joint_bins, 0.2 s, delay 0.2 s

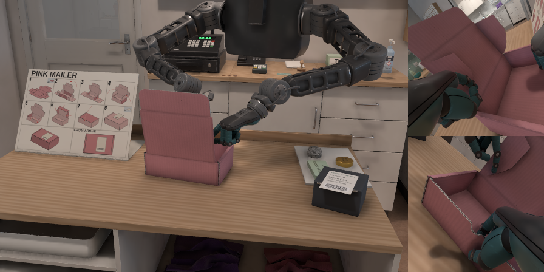R joints 64 30 -88 91 43 -54 46, 571 -35 33, -4 -3 -100, 89 44 -5, 0, tips 17 43 123, 20 56 124, 3 51 125, -12 51 122. L joints 66 43 -81 85 65 -32 10, 663 140 99, 17 -13 -98, -79 58 -22, 0, tips 33 -78 95, 31 -110 121, 5 -40 64, -10 -38 58. Torso joints 417. Base. Camera 1666 606 547, -83 -45 -34, -47 88 0

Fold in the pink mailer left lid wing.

128 128 128 128 128 128 128 0 128 128 128 128 128 128 128 128 128 128 128 128 128 144 130 137 161 125 88 0 128 128 128 127 128 128 128 128 128 128 128 128 128 128 128 128
